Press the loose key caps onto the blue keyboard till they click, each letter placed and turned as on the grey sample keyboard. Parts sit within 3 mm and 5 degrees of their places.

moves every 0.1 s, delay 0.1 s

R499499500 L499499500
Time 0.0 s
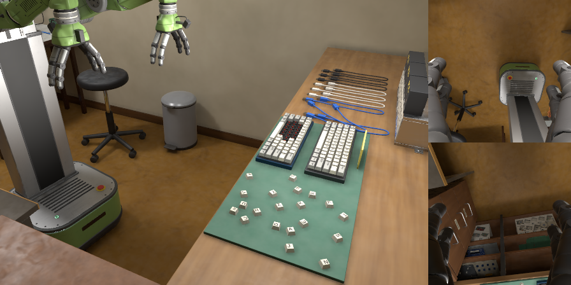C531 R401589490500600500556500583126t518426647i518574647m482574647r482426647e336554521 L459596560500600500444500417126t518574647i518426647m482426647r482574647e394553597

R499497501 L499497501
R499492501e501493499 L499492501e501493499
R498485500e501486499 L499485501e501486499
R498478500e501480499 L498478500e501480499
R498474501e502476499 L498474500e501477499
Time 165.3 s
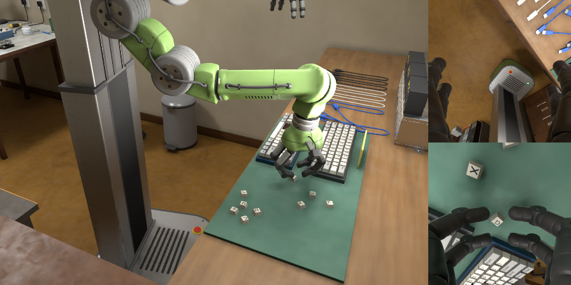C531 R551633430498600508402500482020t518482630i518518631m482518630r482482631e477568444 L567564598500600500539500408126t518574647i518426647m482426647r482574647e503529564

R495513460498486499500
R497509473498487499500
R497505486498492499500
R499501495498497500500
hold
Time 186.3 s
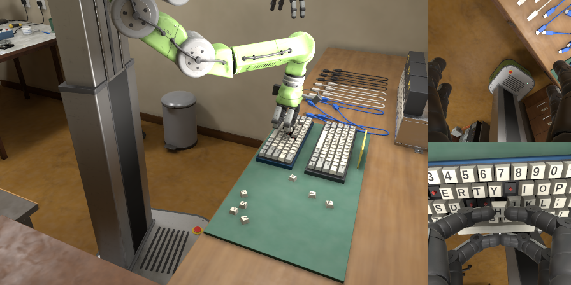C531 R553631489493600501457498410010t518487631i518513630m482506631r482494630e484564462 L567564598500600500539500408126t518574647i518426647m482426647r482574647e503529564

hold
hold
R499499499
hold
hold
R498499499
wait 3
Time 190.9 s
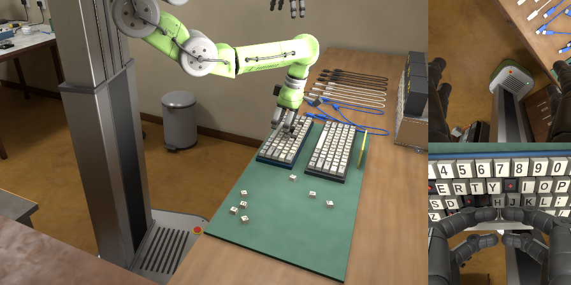C531 R552631488488599506458500409004t518490631i518510631m482510631r482490631e486563461 L567564598500600500539500408126t518574647i518426647m482426647r482574647e503529564

R501496460499497499500m500507500
R502499449499497499500
R502501443499497498500
R502501443499497498500
R502502444499497498500
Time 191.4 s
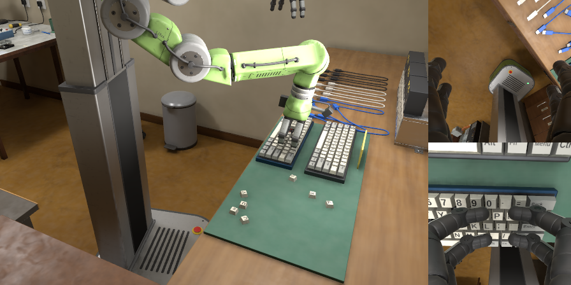C531 R553630465490599504463500407020t518482630i518517631m482518631r482483631e483564454 L567564598500600500539500408126t518574647i518426647m482426647r482574647e503529564

R503502444499497498500
R502502443499497499500
R502502443499497499500
R502503445498497498500
R502506449498497498500
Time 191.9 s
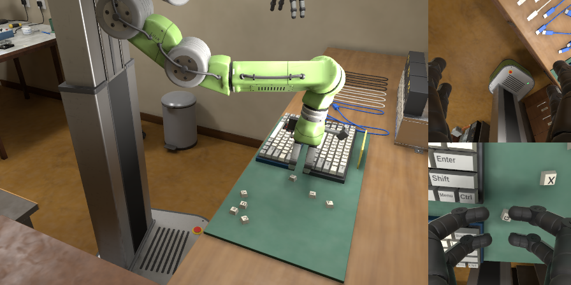C531 R555631436493600503468500405020t518482630i518518631m482518631r482482631e483563445 L567564598500600500539500408126t518574647i518426647m482426647r482574647e503529564

R501513461499497498500
R500519474499498498500
R500514487
R500504496499499499500
hold
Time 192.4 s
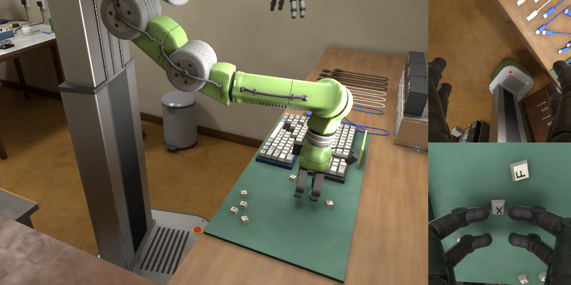C531 R557638420495600502471500404020t518482630i518518631m482518631r482482631e486563440 L567564598500600500539500408126t518574647i518426647m482426647r482574647e503529564

hold
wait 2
R499500500
hold
R499500500
hold
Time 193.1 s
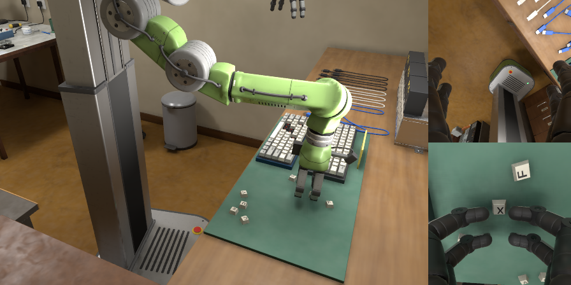C531 R556638421495600501472500404020t518482630i518518631m482518631r482482631e485564440 L567564598500600500539500408126t518574647i518426647m482426647r482574647e503529564

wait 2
R499503500t500506500i500495500m500495500r500505500
R499506500
R499505500i500495500m500495500r500505500
Rt500503500i500495500m500495500r500505500
Rt500503500i500498500m500495500r500505500
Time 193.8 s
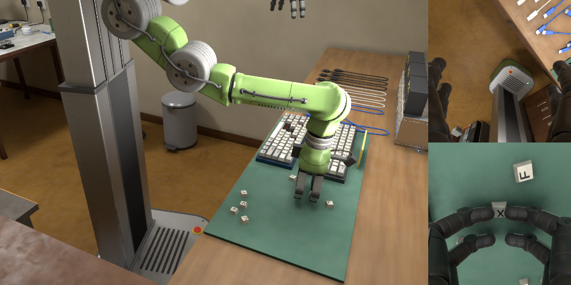C531 R556640421495600501472500404010t518487630i518513631m482513631r482487631e486564440 L567564598500600500539500408126t518574647i518426647m482426647r482574647e503529564

Rt500498500i500500499m500495500r500505500
Ri500500499m500495500r500505500
Rm500495500r500505500
R499500499t500502499i500498499m500499499r500501499
Rt500505498i500495498m500497497r500503497
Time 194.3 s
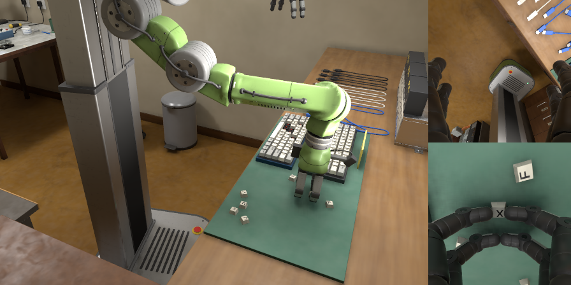C531 R556640421495600501472500404012t518485631i518513630m482507631r482493631e486564440 L567564598500600500539500408126t518574647i518426647m482426647r482574647e503529564

Rt500503500i500498500m500497499r500503499
Ri500498499m500498499r500502499
Rt500503499i500496498m500496499r500504499
hold
R499497500t500503498i500495497m500495497r500505497
R499494500m500495498r500505498
R499492500i500495498
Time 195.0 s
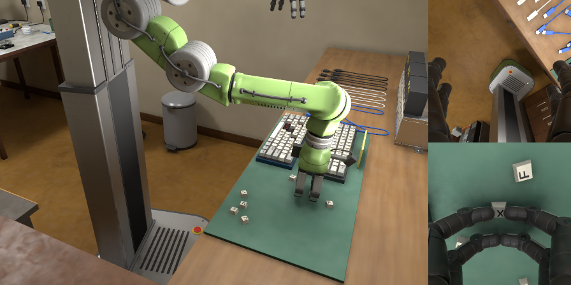C531 R556639421495600501472500404009t518487631i518513631m482506630r482494630e486564440 L567564598500600500539500408126t518574647i518426647m482426647r482574647e503529564

R499492500
R499494500
hold
hold
hold
R499498504500508500500
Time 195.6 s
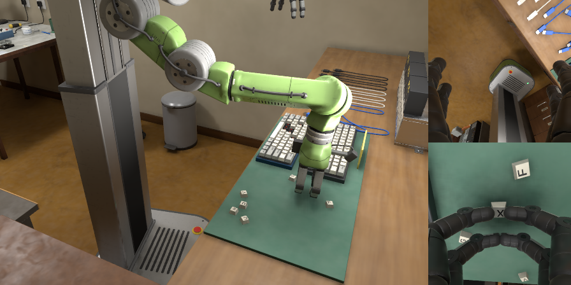C531 R556637421495600501472500404009t518487631i518513631m482506631r482494631e485563440 L567564598500600500539500408126t518574647i518426647m482426647r482574647e503529564

R500495510500516500500
R500494516500520500500
R500494519500520500500
R500494520500520500500
R501494520500520500500
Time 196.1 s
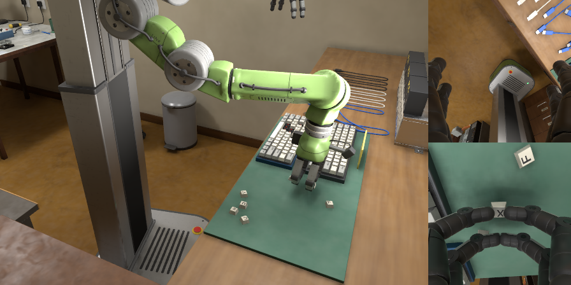C531 R557635427496600502449499414009t518487631i518513631m482506631r482494631e484564442 L567564598500600500539500408126t518574647i518426647m482426647r482574647e503529564

R501494521501520500500
R501494520501520500500
R501493520500519500500
R501493520500519500500
R501495520501520500500
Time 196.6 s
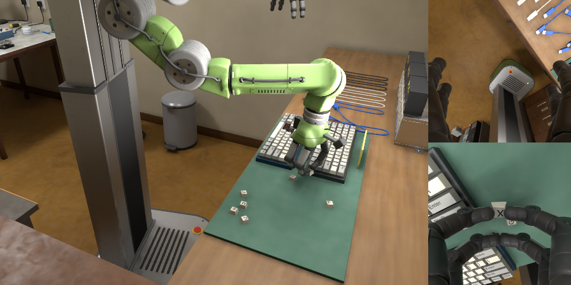C531 R558632438497600503422499438009t518487631i518513631m482506631r482494631e483565445 L567564598500600500539500408126t518574647i518426647m482426647r482574647e503529564

R501497519501520500500
R501498519500519500500
R502499519500519500500
R502500518501520500500
R502500518501520500500
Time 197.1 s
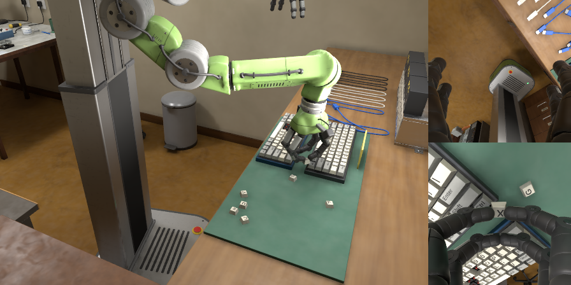C531 R559630448498600504405499469009t518487631i518513631m482506631r482494631e483566448 L567564598500600500539500408126t518574647i518426647m482426647r482574647e503529564

R501499518501519500500
R502499519500519500500
R502499518500520500500
R501499518500520500500
R501499517501520500500
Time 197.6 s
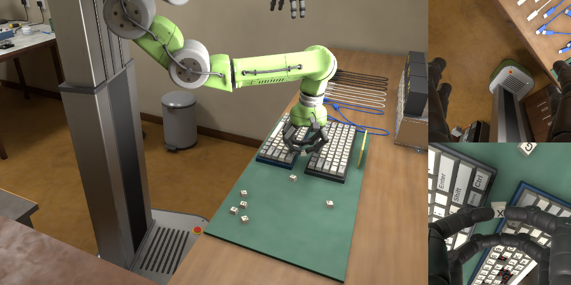C531 R561630458499600505400499504009t518487631i518513631m482506631r482494631e484566451 L567564598500600500539500408126t518574647i518426647m482426647r482574647e503529564

R502499517501519500500
R502499517501519500500
R502499516500520500500
R502498516500520500500
R501498516500519500500
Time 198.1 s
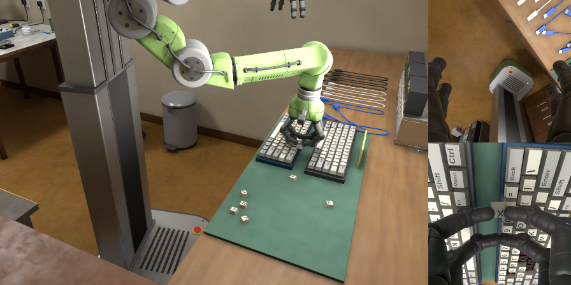C531 R562630467501600506408499539009t518487631i518513631m482506631r482494631e485567454 L567564598500600500539500408126t518574647i518426647m482426647r482574647e503529564

R501498516501519499500
R501498516501520499500
R501499516501520500500
R501499516500520500500
R501498516500519500500
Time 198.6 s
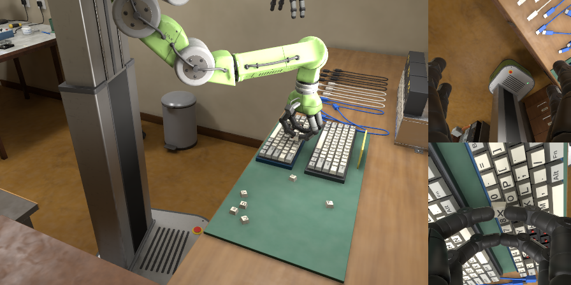C531 R563630476503600505428499569009t518487631i518513631m482506631r482494631e485567457 L567564598500600500539500408126t518574647i518426647m482426647r482574647e503529564

R500499515501519500500
R500499515501520500500
R500499515500520500500
R499499515500519500500
R499499514501519500500
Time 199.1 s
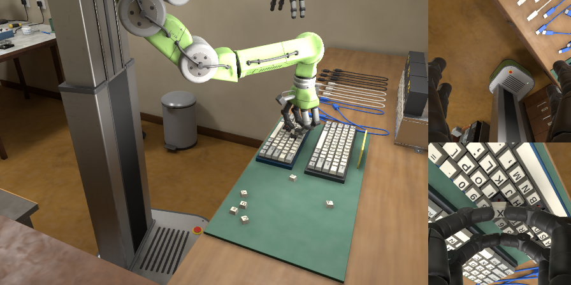C531 R564629485505600504456499590009t518487631i518513631m482506631r482494631e487566460 L567564598500600500539500408126t518574647i518426647m482426647r482574647e503529564

R500499515501520499500
R500499515500520499500
R499499515500520500500
R499499515501520500500
R498500515501519500500
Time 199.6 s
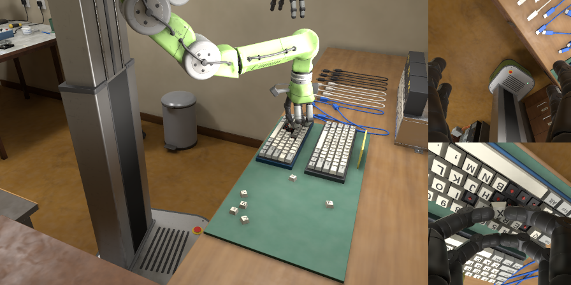C531 R564629493506600502491499600009t518487631i518513631m482506631r482494631e488566464 L567564598500600500539500408126t518574647i518426647m482426647r482574647e503529564

R498500514500519500500
R498501513500519500500
R498501513500520499500
R498502510501520499500
R498503506501518500500
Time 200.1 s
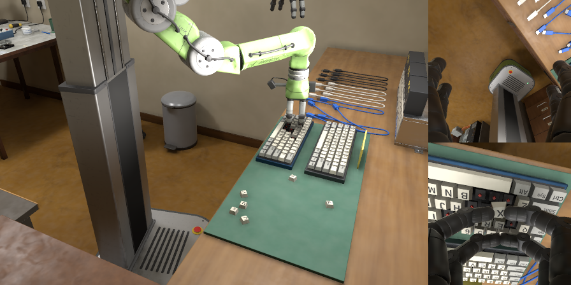C531 R564630500507600500526499597009t518487631i518513631m482506631r482494631e490565468 L567564598500600500539500408126t518574647i518426647m482426647r482574647e503529564

R499506501501512500500
R499509499
R498508499
hold
hold
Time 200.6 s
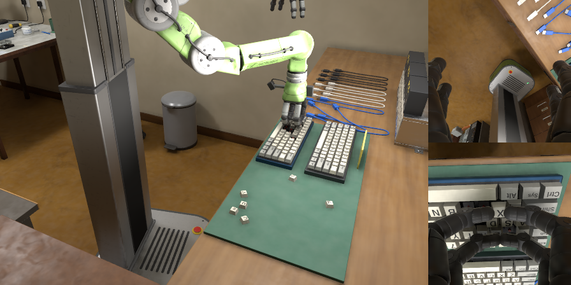C531 R564633502506600499543498590009t518487631i518513631m482506631r482494631e490565469 L567564598500600500539500408126t518574647i518426647m482426647r482574647e503529564

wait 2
R499499499
R499499498
hold
R499499499499500500500
hold
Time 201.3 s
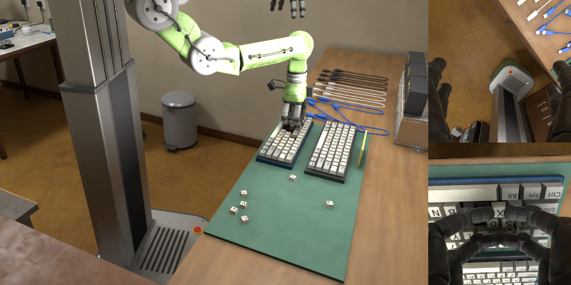C531 R564633502507600499542498591009t518487631i518513631m482506631r482494631e490565469 L567564598500600500539500408126t518574647i518426647m482426647r482574647e503529564

hold
Rt500502499i500496498m500496498r500504498
R499500500501500499500t500501499i500498499m500499499r500501499
Rt500499500i500501500m500501500r500499500
Rt500498500i500502500
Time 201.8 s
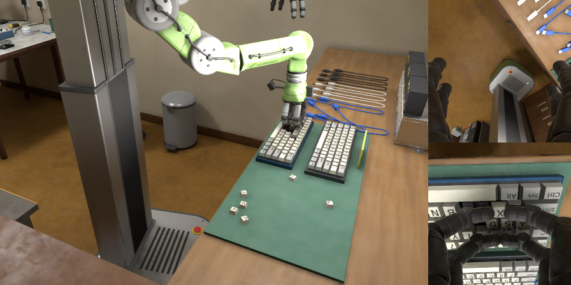C531 R564634502507600499542498591009t518487631i518513631m482507631r482494631e490565469 L567564598500600500539500408126t518574647i518426647m482426647r482574647e503529564

Rt500497500i500503500m500502500r500498500
Rt500496500i500504500m500508500r500492500
Rt500499500i500502500
hold
R499498499t500505500i500497500m500497500r500503500
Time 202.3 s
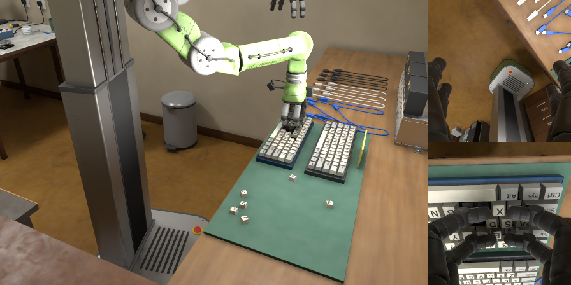C531 R564634502507600499542498591016t518484631i518516631m482514631r482487631e490565469 L567564598500600500539500408126t518574647i518426647m482426647r482574647e503529564

R499496499t500507500i500495500
R499493499499500499500i500495500
R500493498497500497500t500500499i500499499m500498499r500502499
R501495498495500495500t500502498i500496497m500495497r500505497
R501497499496500496500t500501500i500498500m500499500r500500499
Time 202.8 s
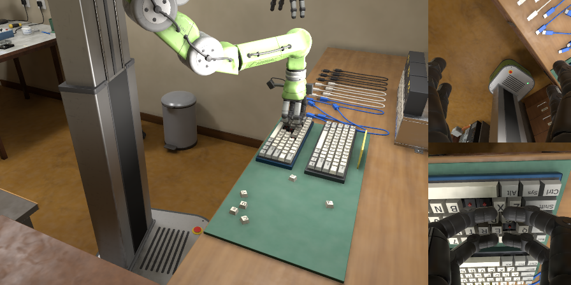C531 R564632501510599497542499591006t518490630i518512630m482510631r482491631e489565469 L567564598500600500539500408126t518574647i518426647m482426647r482574647e503529564

R500499499t500501500i500497499m500497499r500502499
R499501499t500502499i500495498m500496498r500504498
R499502499t500500501i500500501m500501501r500499501
Rm500502501
R499500499
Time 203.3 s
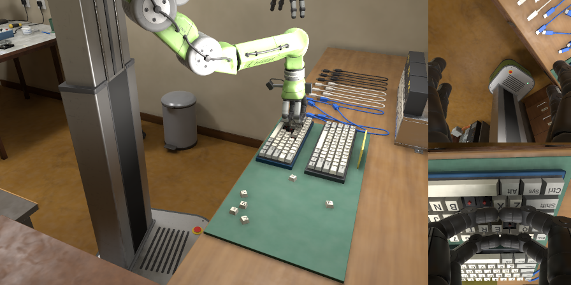C531 R565632501512599494542500591000t518492630i518508629m482507630r482493630e488565469 L567564598500600500539500408126t518574647i518426647m482426647r482574647e503529564

hold
hold
R499500500500500499500
R499501500
R498507500
R499513500
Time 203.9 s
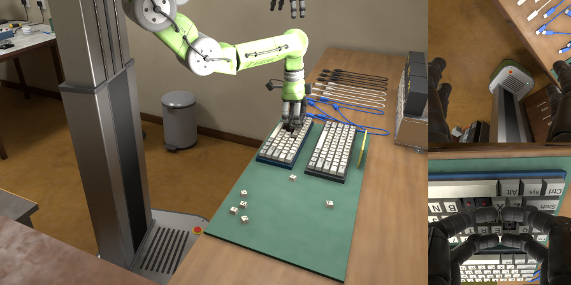C531 R565633501513599494542500591002t518491631i518509631m482509631r482491630e488566469 L567564598500600500539500408126t518574647i518426647m482426647r482574647e503529564

R498511499
R497507498500501500500
R497498498t500498503
R497490499i500502503
R498489499
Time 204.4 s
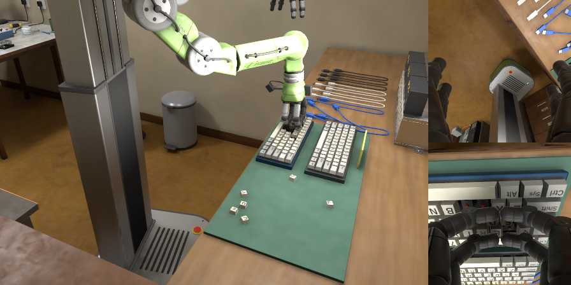C531 R565633501513599494543500590002t518491630i518509630m482509631r482491630e488565470 L567564598500600500539500408126t518574647i518426647m482426647r482574647e503529564

Ri500500501
Rt500500499i500500499
hold
R498499498t500498499i500502499m500503500r500497500
R495498488501503501500t500492500i500508500m500508500r500491500
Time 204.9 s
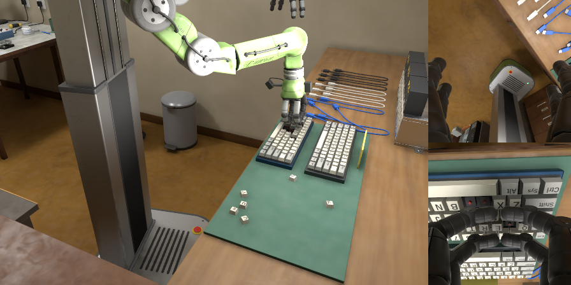C531 R564631501513599494543500590003t518490630i518510630m482509631r482491630e488566469 L567564598500600500539500408126t518574647i518426647m482426647r482574647e503529564

R491496475501507501500i500508500m500508500
R485496460501510501500
R481497450500510501500m500503500
R478500446500510501500
R478501446500510501500m500501500
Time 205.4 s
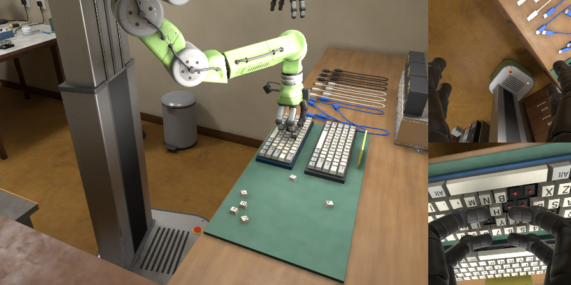C531 R558630484511599494555499584019t518482631i518518630m482517631r482483630e480570462 L567564598500600500539500408126t518574647i518426647m482426647r482574647e503529564

R478501445500509501500
R479501446500509501500
R478502446500510501500
R477503446500510501500
R477503445500510501500
